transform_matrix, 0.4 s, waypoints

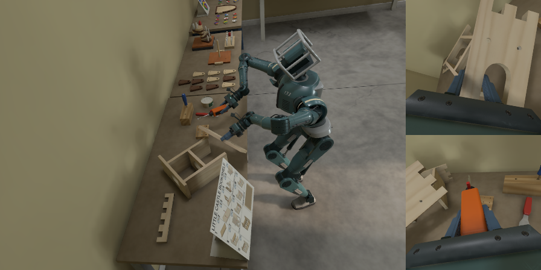R 505 -161 164, 88 19 -44, 21 -98 0, 42. L 545 153 193, 88 11 -46, -34 -54 -77, 40. Base. Camera 658 1358 1386, 0 -73 -68, -97 16 -17
right matrix: 0.426 0.207 0.881 0.505 0.091 -0.978 0.186 -0.161 0.900 0.001 -0.436 0.164; gripper: 0.042
left matrix: 0.334 -0.336 0.881 0.545 -0.836 -0.536 0.112 0.153 0.435 -0.774 -0.460 0.193; gripper: 0.040
base: 0.000 0.000 0.000

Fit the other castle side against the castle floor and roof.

right matrix: 0.422 0.207 0.883 0.504 0.090 -0.978 0.186 -0.161 0.902 0.001 -0.432 0.166; gripper: 0.032
left matrix: 0.095 -0.164 0.982 0.556 -0.977 -0.206 0.060 0.127 0.192 -0.965 -0.180 0.165; gripper: 0.000
